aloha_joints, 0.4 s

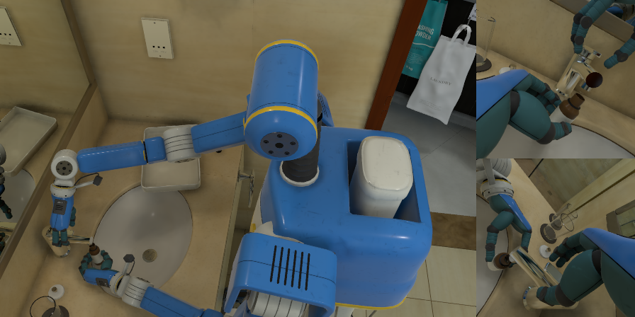R joints 55 13 -23 47 65 -74 -74, 686 -26 126, 14 0 -99, 1 100 0, 47, tips 15 16 124, 24 78 125, 6 78 125. L joints 10 1 -19 71 28 -7 52, 625 -11 22, 42 -83 -37, -89 -45 -1, 24, tips 15 -26 124, 21 -64 125, 4 -65 125. Torso joints 639. Base. Camera 106 561 1274, 8 -63 -78, -99 -12 0
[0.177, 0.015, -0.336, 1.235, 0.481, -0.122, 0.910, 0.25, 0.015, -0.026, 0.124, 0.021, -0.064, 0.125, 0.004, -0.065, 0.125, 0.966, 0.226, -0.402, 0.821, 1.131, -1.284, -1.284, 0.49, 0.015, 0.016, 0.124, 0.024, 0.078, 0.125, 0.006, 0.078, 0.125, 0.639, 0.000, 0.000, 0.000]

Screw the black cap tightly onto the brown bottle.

[0.133, 0.005, -0.333, 1.285, 0.463, -0.137, 0.899, 0.10, 0.018, -0.053, 0.115, 0.020, -0.045, 0.118, 0.005, -0.054, 0.121, 0.895, 0.308, -0.377, 1.052, 1.127, -1.385, -1.097, 0.49, 0.015, 0.016, 0.124, 0.024, 0.078, 0.125, 0.006, 0.078, 0.125, 0.639, 0.000, 0.000, 0.000]
